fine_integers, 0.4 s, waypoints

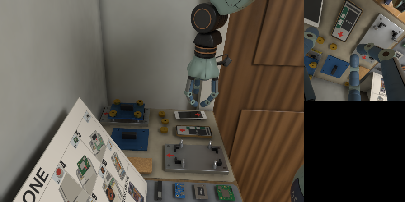R 330 -223 152, -1 0 -100, -1 100 0, 51, tips 0 -73 147, 12 7 146, -12 7 146. Base. Camera 448 419 519, 4 -86 -50, -100 -5 2
32982,-22346,15211,163,-31297,-55,5052,0,-7323,14664,1155,653,14638,-1156,654,14640,0,0,0

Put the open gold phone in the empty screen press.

32905,-22377,4259,152,-31322,-30,5032,0,-7323,14667,1206,659,14632,-1204,658,14633,-9,-5,0
